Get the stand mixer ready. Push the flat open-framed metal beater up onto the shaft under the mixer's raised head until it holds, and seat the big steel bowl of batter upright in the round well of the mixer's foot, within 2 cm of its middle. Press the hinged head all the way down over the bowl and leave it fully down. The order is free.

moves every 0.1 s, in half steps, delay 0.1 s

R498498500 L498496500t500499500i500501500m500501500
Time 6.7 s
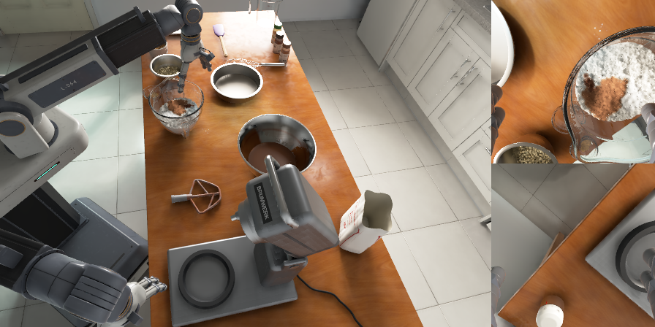C556 R456681271500600501555499584126t500425646i512574647m488574647e433626279 L471680458500600500445499417126t500575645i512426647m488426647e449625447

R495498493 L503494496498496498500t500491500i500509500m500509500
R490498484500504500500 L512490490493492495500t500488500i500512500m500512500
R484498465500508500500 L524484480487484492500t500489500i500511500m500511500
R478498448500510500500 L535478473484476489500t500492500i500511500m500511500
R469498430500512500500 L544476469480472488500t500493500i500511500m500511500
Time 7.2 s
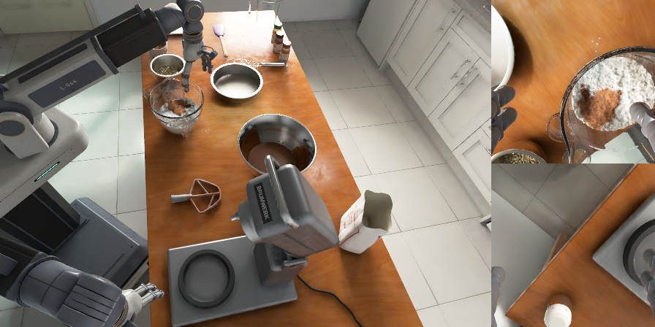C556 R453681263500600501559499581126t500425646i512574647m488574647e431626273 L477677453506599491456494410101t500560646i512442647m488442647e451623448

R463496419500516500500 L546476467476470488500t500494500i500511500m500511500
R459496418500516500500 L546478465476470488500t500494500i500511500m500511500
R462498427500516500500 L544480467476470488500t500494500i500511500m500511500
R469498444500512500500 L544484467473470489500t500493500i500511500m500511500
R478498460498508500500 L544486469473470491500t500492500i500511500m500511500
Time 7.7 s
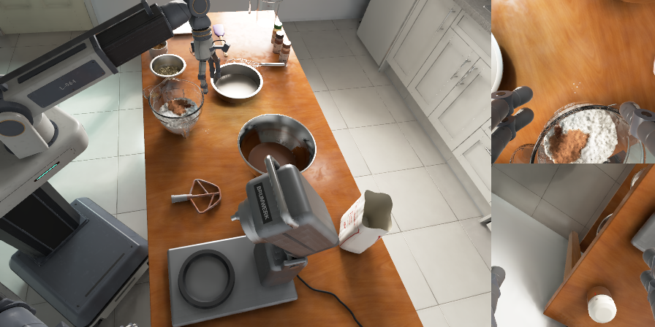C556 R444681245500600501569499572126t500425646i512574647m488574647e423626257 L489673444520594473480477405074t500551646i512459647m488459647e455621450

R488498478 L544490469473472493500t500491500i500512500m500512500
R493498491500502500500 L544492469473472493500t500491500i500505500m500505500
L544494469472472495500t500491500i500505500m500505500
L542494468470472497500t500490500
L541496470470474499500t500497499i500505499m500505499
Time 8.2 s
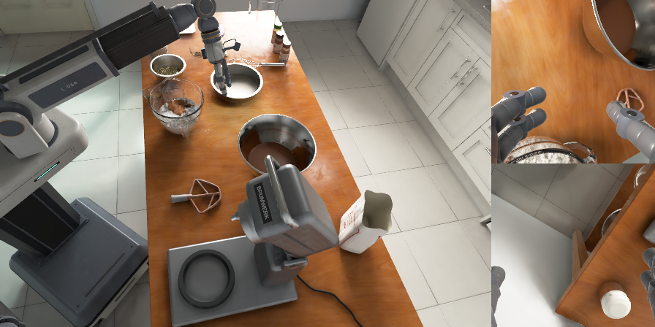C556 R443681243500600501570499571126t500425646i512574647m488574647e422626255 L500671437530586458500456410053t500538646i512468647m488468647e460624451

L539500470470474499500t500487497i500512497m500512497
L539502470469474501500t500497499i500502499m500502499
L539502470469474501500t500488498i500506499m500506499
L541504470469476503500t500502501i500494501m500494501
L539506470467476503500
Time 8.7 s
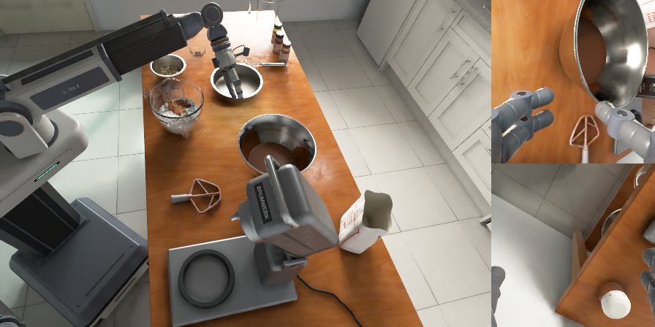C556 R443681244500600501570499572126t500425646i512574647m488574647e422626255 L513672428540572443522433429038t500529645i512473646m488473646e465631452

L537508472467476505500
L537510474469476505500
L532508477473480504500
L523504482479486503500
L512500488488492502500
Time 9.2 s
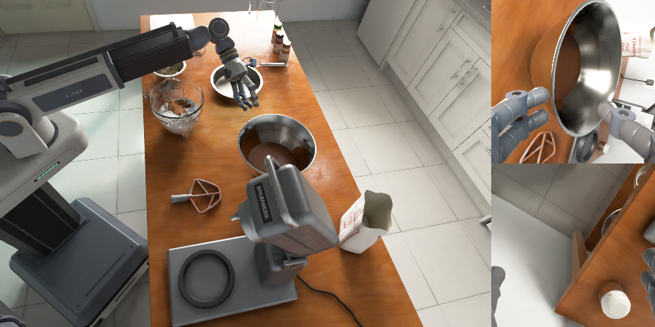C556 R443681244500600501570499572126t500425646i512574647m488574647e422626255 L521674422547560436534420451045t500532645i512469646m488469646e469640451

hold
hold
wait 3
R496496499 L496496499
R496494499 L496494499
L496494499
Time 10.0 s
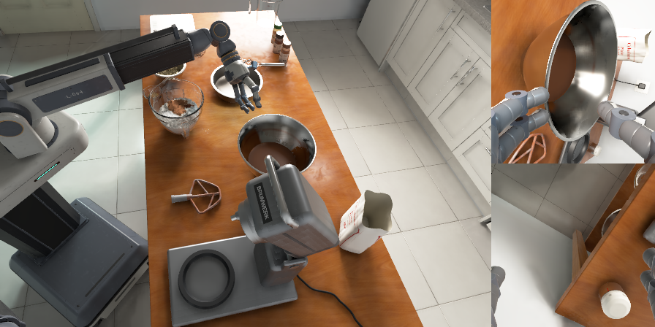C556 R443680243500600501570499572126t500425646i512574647m488574647e422625255 L521674421548559435536419453045t500532645i512469646m488469646e469640451

hold
hold
L498506498t500495500i500504500m500504500
L501518496
L504536490i500504500m500504500
L506550487t500498500i500501500m500501500
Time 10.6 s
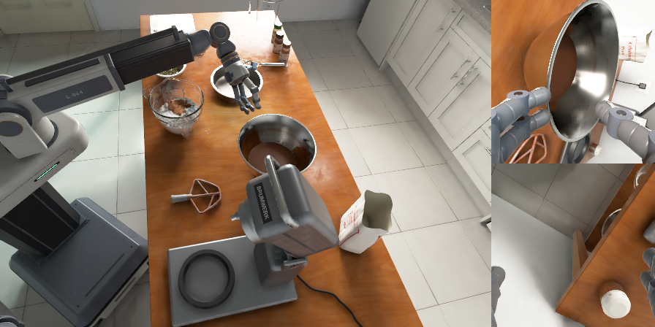C556 R443680243500600501570499572126t500425646i512574647m488574647e422625255 L522677421548559435536419453038t500528645i512472646m488472646e470644450

L507560485t500489497i500508499m500508499
L507564485t500497499i500502500m500502500
L507564485t500489497i500508498m500508498
L506558487t500505502i500498501m500498501
L504542490
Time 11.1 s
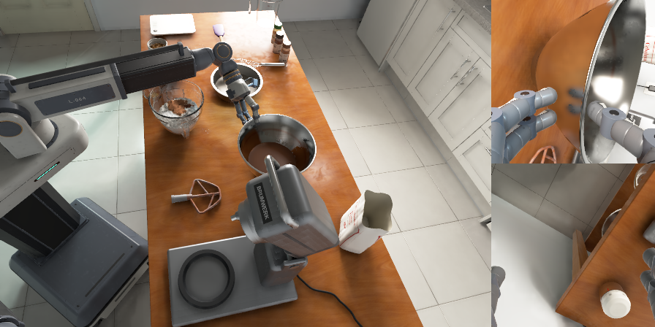C556 R443680243500600501570499572126t500425646i512574647m488574647e422625255 L524695417548559435535419453024t500520644i512479645m488479645e472658447

L501528494t500507502
L501512496
Lt500501500
hold
hold
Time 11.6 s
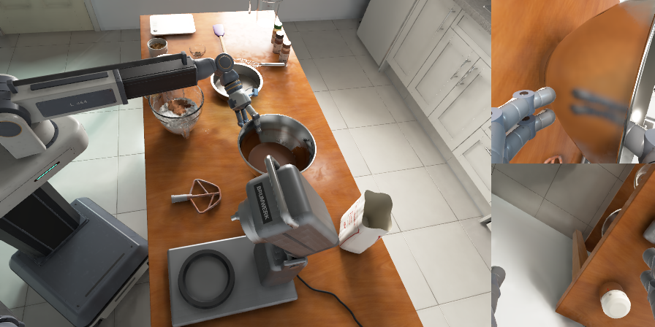C556 R443680243500600501570499572126t500425646i512574647m488574647e422625255 L525699416548559435536419453034t500526645i512475647m488475647e472661446

Lt500495500i500505500m500505500
hold
Lt500495500i500505500m500505500
Lt500501500i500505500m500505500
Lt500501500i500505500m500505500
Li500505500m500505500
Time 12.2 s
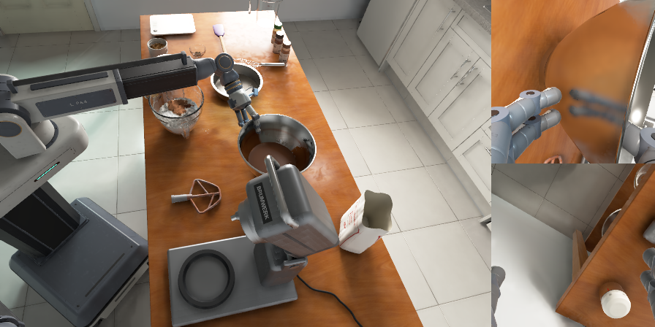C556 R443680243500600501570499572126t500425646i512574647m488574647e422625255 L525699416548559435536419453023t500523646i512482647m488482647e472661446

Li500505500m500505500
Li500505500m500505500
Li500505500m500505500
Li500505500m500505500
Li500505500m500505500
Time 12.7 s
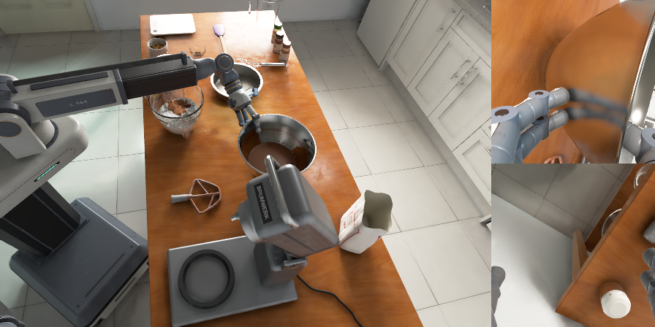C556 R443680243500600501570499572126t500425646i512574647m488574647e422625255 L525699416548559435536419453017t500523646i512490647m488489647e472661446

Li500505500m500501500
Lt500499499i500501499m500502499
Lt500488496i500508496m500509496
Lt500477491i500516492m500518492
Lt500472487i500521488m500523487
L498496500498500498500t500478490i500522488m500524487
Lt500482492i500524487m500526486
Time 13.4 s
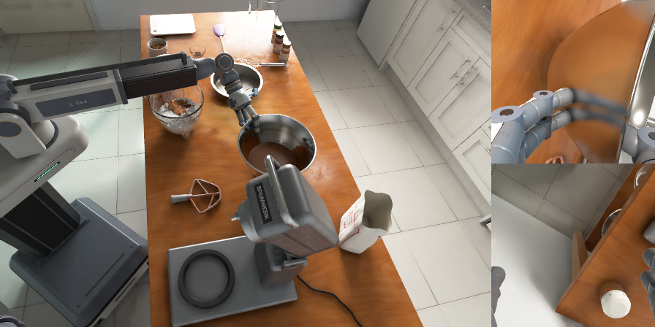C556 R443680243500600501570499572126t500425646i512574647m488574647e422625255 L525699416547561436537421451004t500513642i512492646m488491647e473660446

hold
hold
L498488500493500495500
L498480500491500492500
L496468499
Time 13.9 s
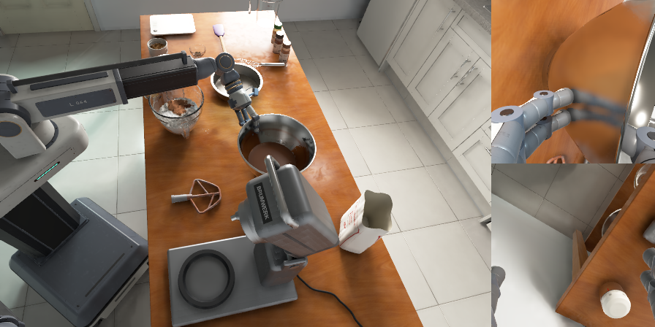C556 R443680243500600501570499572126t500425646i512574647m488574647e422625255 L525699416547562437537421451005t500514642i512492646m488491647e473660445

L496454501
L494440499t500483492i500525486m500528485
L494428501488500490500
L494434501
L496444501
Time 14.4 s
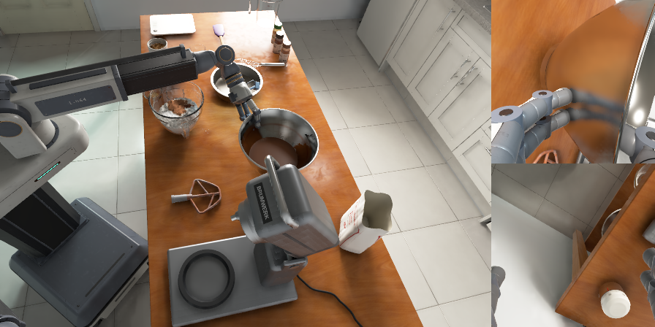C556 R443680244500600501570499572126t500425646i512574647m488574647e422625255 L525688416548561437537421451005t500513642i512491646m488490647e472650446

L496460501
L496468501
L494478499
Lt500484493i500526485m500528484
hold
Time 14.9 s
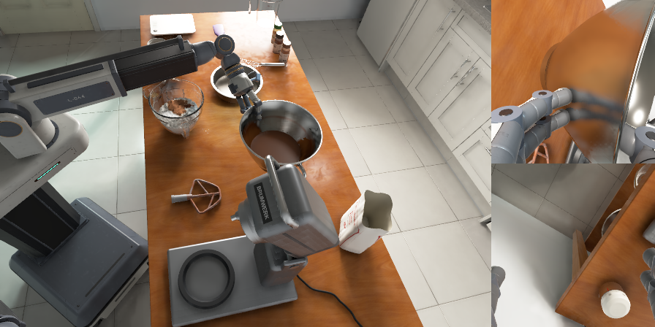C556 R443680244500600501570499572126t500425646i512574647m488574647e422625255 L525683416548561437536421451005t500513642i512491647m488490647e472646446

hold
hold
hold
hold
L494486499
hold
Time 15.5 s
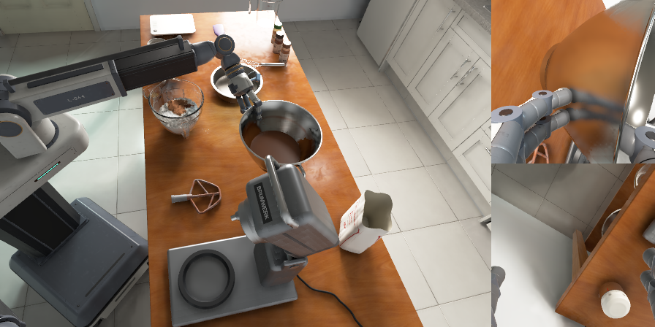C556 R443680244500600501570499572126t500425646i512574647m488574647e422625255 L525682416548561437536421451006t500514643i512491647m488490647e472646446

L494488499488500490500
Lt500485493i500527485m500529483
hold
L492488499
L487488494491502492500
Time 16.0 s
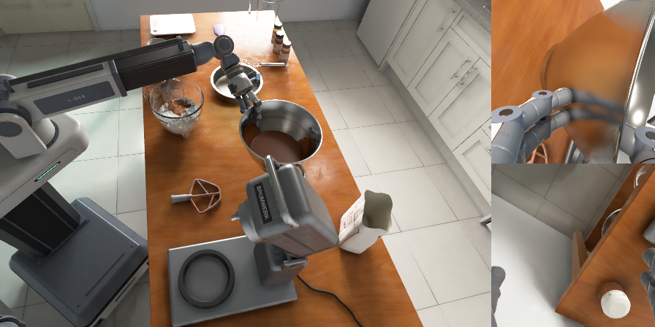C556 R443680244500600501570499572126t500425646i512574647m488574647e422625255 L525682416548560436536420452006t500514643i512491647m488490647e471647446

L478488486491506492500
L471488479489510492500
L462488471487512492500
L455488466487514492500
L446490459489518492500
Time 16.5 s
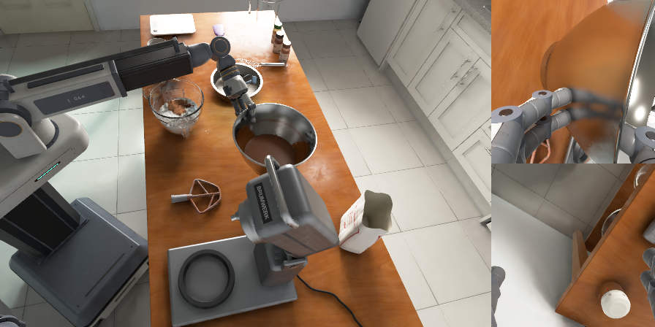C556 R443680244500600501570499572126t500425646i512574647m488574647e422625255 L518682410543559432532419450005t500514643i512491647m488491647e468647443

L441490452489520492500
L434490446491522492500
L432488446491522492500
L432490446491522492500t500485494i500528484
L433490442489522494500
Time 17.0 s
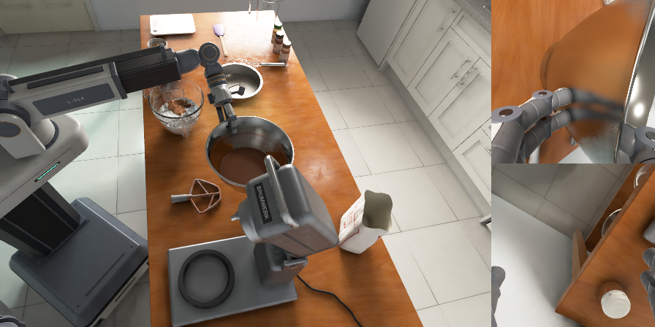C556 R443680243500600501570499572126t500425646i512574647m488574647e422625255 L502682397531560426522420444005t500514643i512491647m488491647e459647434

L435490438491522494500
L440488437491520494500
L444490434489520494500
L449490431488518496500
L455490428488514496500
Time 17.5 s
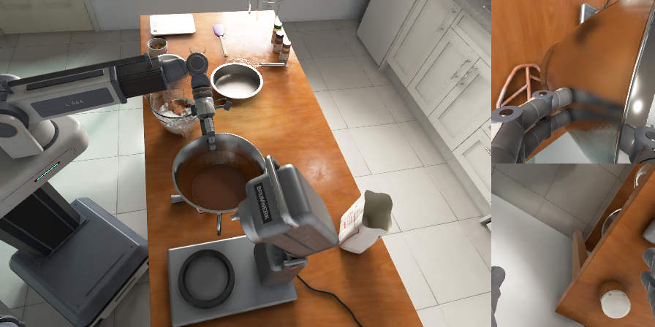C556 R443680243500600501570499572126t500425646i512574647m488574647e422625255 L486683378517561422510420440006t500514643i512491646m488490647e452647422

L462490425488512496500
L470490422488510496500
L479490419488506498500
L485488418488504498500
L491488419
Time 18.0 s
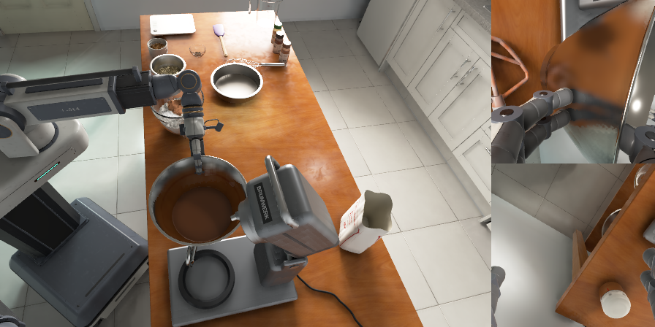C556 R443680243500600501570499572126t500425646i512574647m488574647e422625255 L481683360512561422506421439006t500514643i512492646m488490647e448647405

L495488420
L495490420486500498500t500485494m500529483
L497490422
L502490429486502498500
L509490437
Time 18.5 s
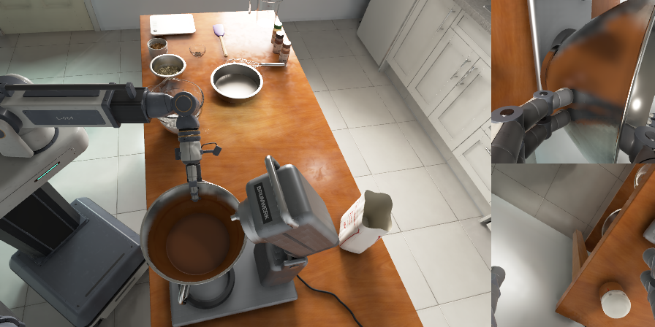C556 R443680243500600501570499572126t500425646i512574647m488574647e422625255 L481683339511561421505421439006t500514644i512492646m488490647e449647389

L514492443
L514492452
L513492460
L509490469
L506490479
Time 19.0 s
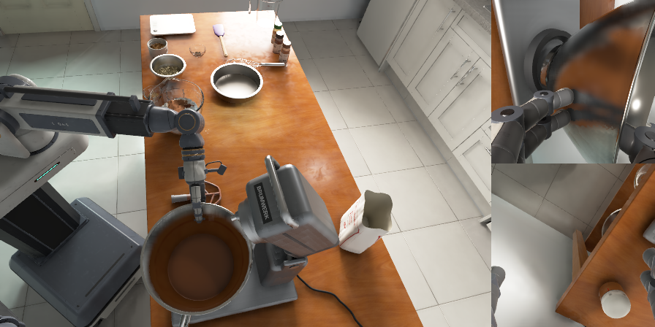C556 R443680243500600501570499572126t500425646i512574647m488574647e422625255 L485683327511561421505421439006t500514644i512493646m488491647e453648379

L502490488
hold
hold
L496488501486500500500
L496488501486500502500t500485494i500526484m500530482
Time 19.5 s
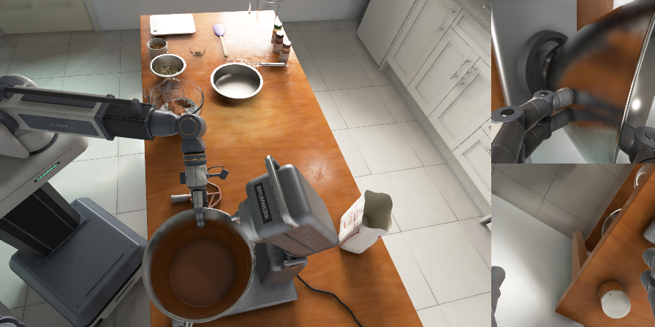C556 R443680243500600501570499572126t500425646i512574647m488574647e422625255 L486683325511560421505420440006t500515644i512493646m488490647e454648378

hold
hold
L497492504486500500500
L501494504486500502500
L503498505
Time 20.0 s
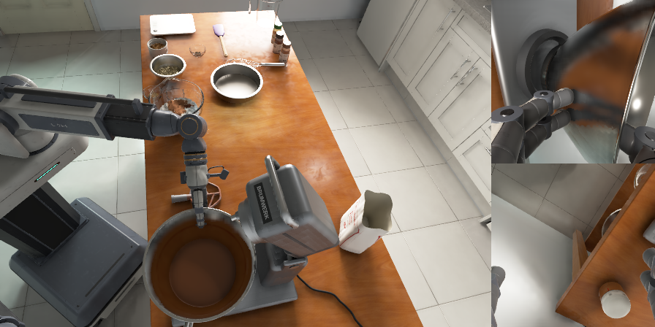C556 R443680243500600501570499572126t500425646i512574647m488574647e422625255 L486684325510560421507420441006t500515644i512493646m488491647e455648378

L504500503
L502500502488500500500
L499500504
L497500504
L498502502
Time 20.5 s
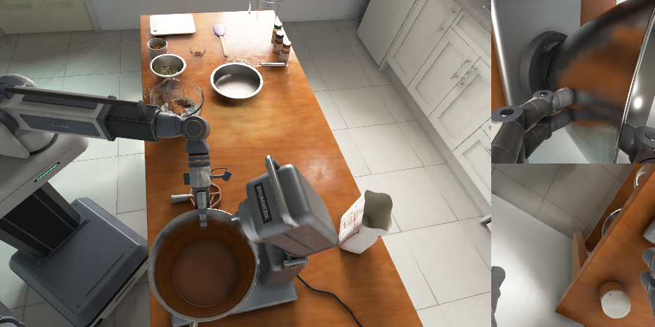C556 R443680243500600501570499572126t500425646i512574647m488574647e422625255 L487687326510560421508420441006t500515644i512492646m488491646e456650378

L498500502
L496500501
L496500501
L496502501
L496502501
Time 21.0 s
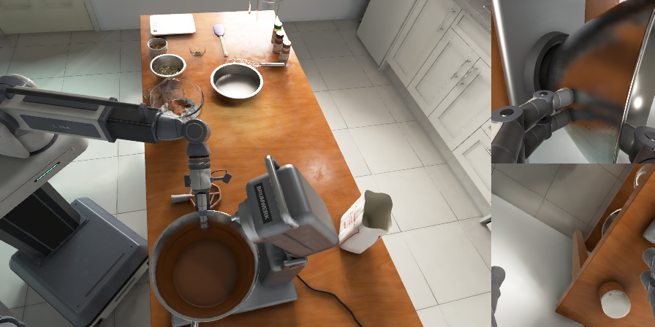C556 R443680243500600501570499572126t500425646i512574647m488574647e422625255 L487690325510560421508420441006t500515644i512492646m488491646e457653378

L496502501
L496502501
L496502501
L495500503
L495502503
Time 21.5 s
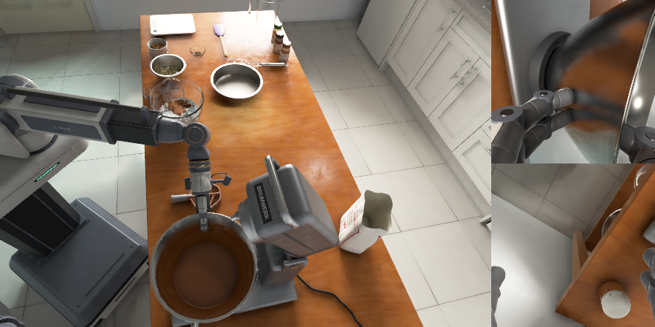C556 R443680243500600501570499572126t500425646i512574647m488574647e422625255 L487692326510560420508420441005t500515644i512493646m488491646e456655378

L496504501
L498490502
hold
hold
hold
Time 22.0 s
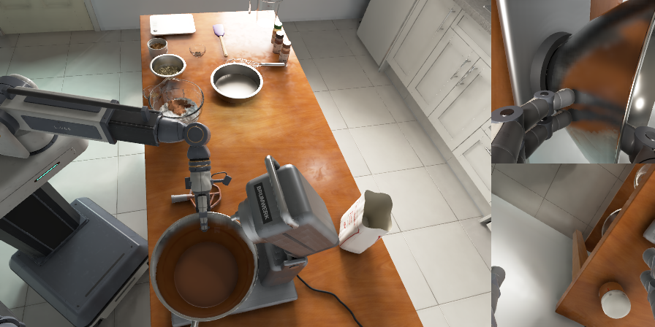C556 R443680243500600501570499572126t500425646i512574647m488574647e422625255 L487693326510560420508420441005t500515644i512493645m488492646e457655379

hold
hold
L496496497500500500500t500488495i500522487m500525485
Lt500495498i500510495m500511495
Lt500501500i500499500m500499500
Lt500501500i500497501m500497501
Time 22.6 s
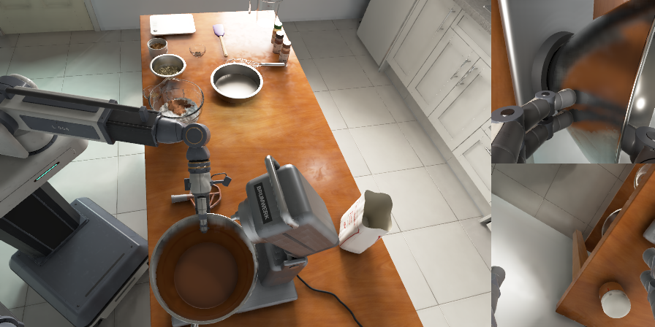C556 R443680243500600501570499572126t500425646i512574647m488574647e422625255 L487692325510562423508422438006t500517644i512494645m488493645e457654377

Lt500502500i500495501m500495501
Lt500503500i500495501m500495501
Lt500511500i500483500m500484500
Lt500516500i500482500m500484500
Lt500516500i500486501m500487500
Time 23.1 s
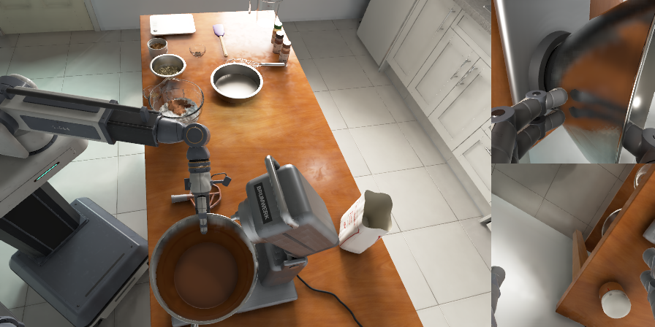C556 R443680243500600501570499572126t500425646i512574647m488574647e422625255 L487692325510560421508420440031t500528645i512480646m488479646e457655378

Lt500507501
Lt500498501i500497501
Lt500493500
Lt500494500
Lt500497500
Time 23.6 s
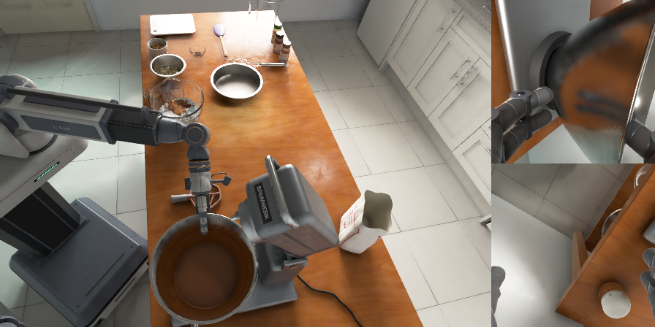C556 R443680243500600501570499572126t500425646i512574647m488574647e422625255 L487692325510560420508420441040t500529645i512472647m488472646e457655378

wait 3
L498498502
L500500502
hold
L498498502
hold
hold
L497486506t500502500i500498500m500498500
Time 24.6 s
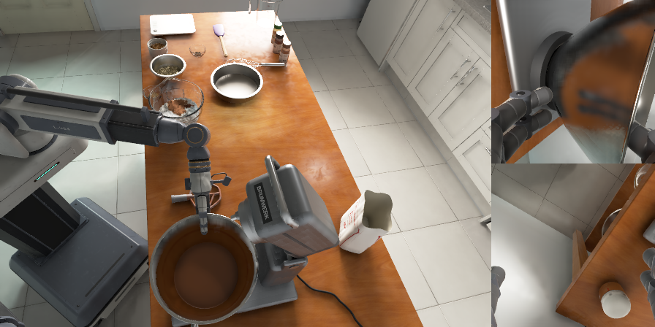C556 R443680243500600501570499572126t500425646i512574647m488574647e422625255 L487693325510560421508420441040t500530645i512472647m488472646e457656378

L496472510
L496450513i500498500
L495432517
L494414523
L493406529504500503500
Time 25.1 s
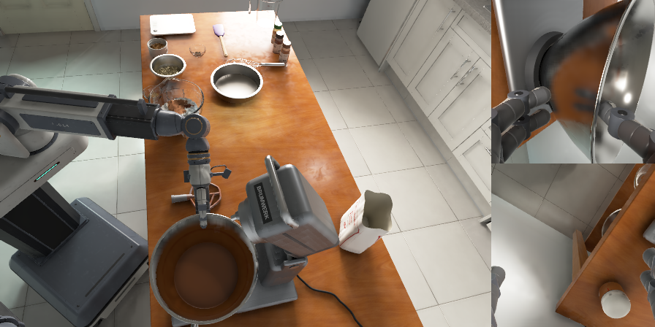C556 R443680243500600501570499572126t500425646i512574647m488574647e422625255 L487682329510560421508420441043t500531645i512470647m488471646e456645381

L484422536513502504500
L475446538525502506500
L469474539533500508500
L467494539537500510500
L467512539537500510500
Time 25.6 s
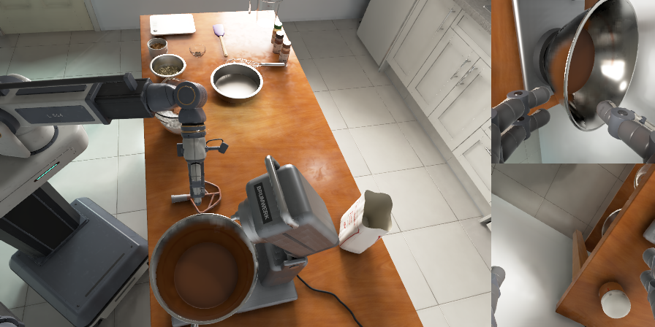C556 R443680243500600501570499572126t500425646i512574647m488574647e422625255 L482669338506574433511433427044t500531645i512470647m488470646e454628382

L467522539537498508500
L467534539539498507500
L465542537539498507500
L465554537539498507500
L467566537538498504500
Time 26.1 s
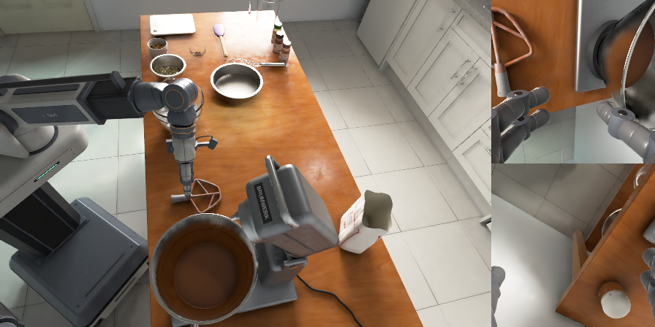C556 R443680243500600501570499572126t500425646i512574647m488574647e422625255 L474678349502592462516462409044t500531645i512470647m488470646e449628376

L467576537538496504500
L467580537538496502500
L470576532534496502500
L477566527528498501500
L485548520520498501500
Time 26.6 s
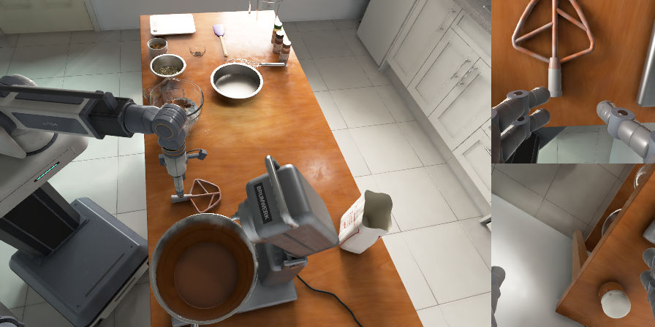C556 R443680243500600501570499572126t500425646i512574647m488574647e422625255 L466698358500600492520492402044t500531645i512470647m488470646e442642370

L488532512512498500500
L493514505
hold
hold
L498506500t500497500i500503500m500503500
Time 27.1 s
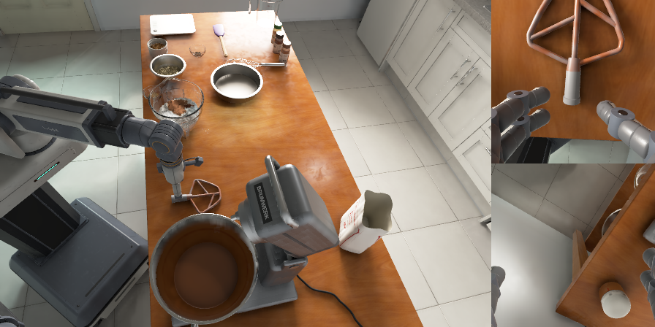C556 R443680243500600501570499572126t500425646i512574647m488574647e422625255 L465704361500600500521500402044t500531645i512470647m488470646e441645368

L498518500t500493499i500506499m500505499
L498534500t500497500i500502500m500502500
L498546500t500492498i500506498m500506499
L496552499t500501500i500499500m500499500
L496550497m500499501
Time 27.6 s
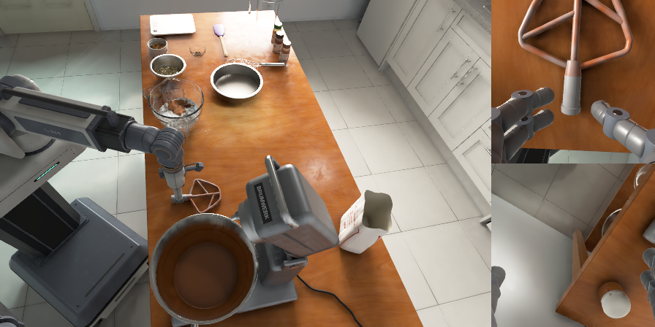C556 R443680243500600501570499572126t500425646i512574647m488574647e422625255 L464714361499600500521500402031t500524644i512476646m488475646e441653368

L498540498t500504501
L498526500
L498512502
hold
hold
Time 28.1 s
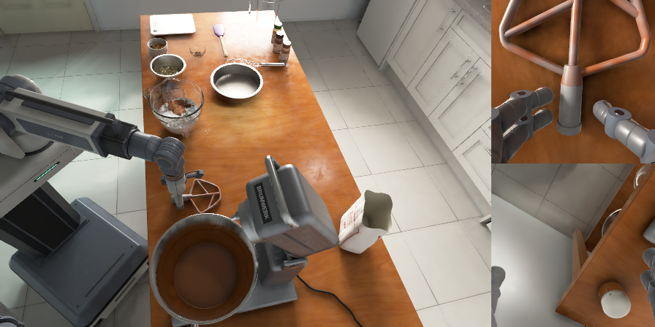C556 R443680243500600501570499572126t500425646i512574647m488574647e422625255 L464720360500600500521500402037t500528645i512473646m488473647e441658368

hold
L498500500
L498504500
L498508500
L500510500
L500510500
L498510502
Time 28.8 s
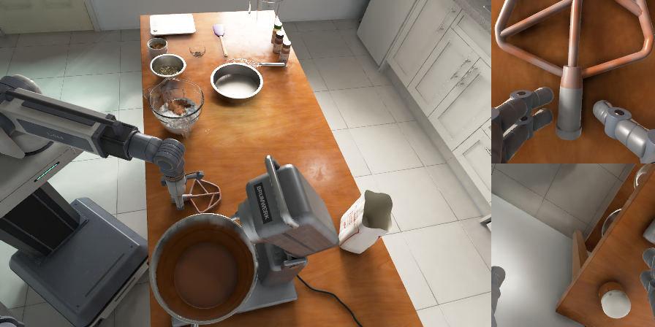C556 R443680243500600501570499572126t500425646i512574647m488574647e422625255 L465723360500600500521500402037t500528645i512473646m488473647e441660368

L498510502
L498496500
hold
Lm500499500
hold
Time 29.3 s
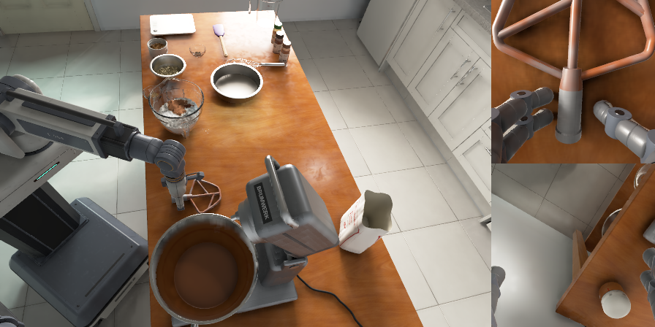C556 R443680243500600501570499572126t500425646i512574647m488574647e422625255 L464723360500600500521500402038t500528645i512473646m488473647e441660368

hold
hold
L498496502
L498494502
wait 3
Lt500495500i500504500m500505500
hold
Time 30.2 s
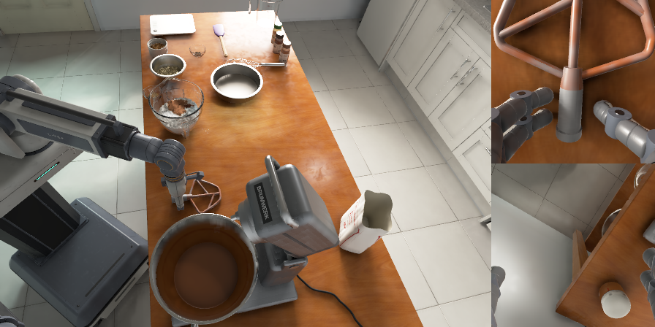C556 R443680243500600501570499572126t500425646i512574647m488574647e422625255 L464722360500600500521500402036t500527645i512474646m488474647e441660368

Lt500495500i500504500m500505500
Lt500495500i500504500m500505500
Lt500496500i500504500m500505500
Lt500496500i500504500m500505500
Lt500496500i500504500m500505500
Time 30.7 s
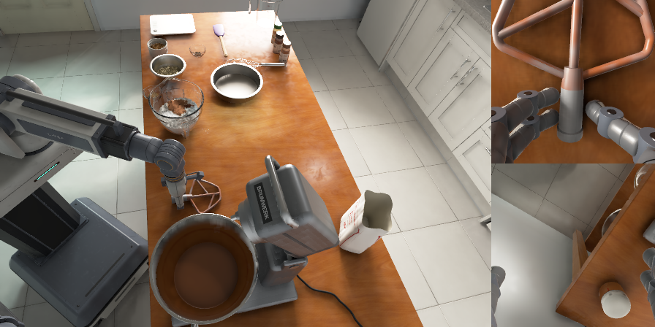C556 R443680243500600501570499572126t500425646i512574647m488574647e422625255 L464722360500600500521500402022t500520645i512480646m488481647e441660368

Lt500496500i500504500m500505500
Lt500501500i500504500m500500499
Lt500495498i500503499m500505498
Lt500483493i500511496m500513495
Lt500473487i500518492m500521492
Lt500472485i500521491m500523490
hold
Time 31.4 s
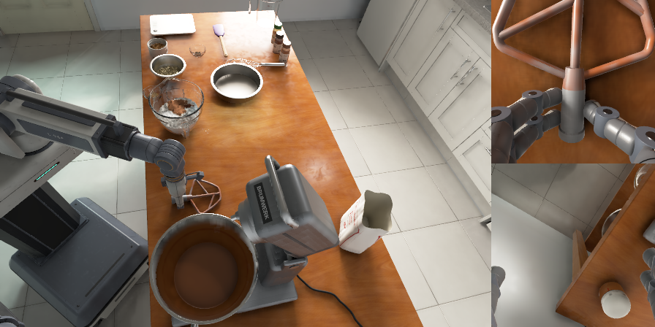C556 R443680243500600501570499572126t500425646i512574647m488574647e422625255 L464722360500600500521500402015t500516645i512483646m488483646e441660368

Li500521491m500523490
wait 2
L498484500
L498468500
L498446502
L498428502
